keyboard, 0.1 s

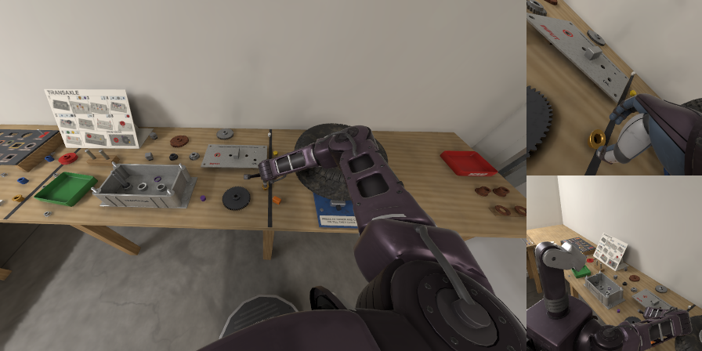R 9 608 481, 0 100 0, 3 0 100, 44, tips 13 11 105, 20 67 105, 5 68 105, -8 34 56, -18 33 50. Base. Head -20 50. Camera 669, 0 77 64, 100 0 0

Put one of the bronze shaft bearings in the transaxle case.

> d1 f8
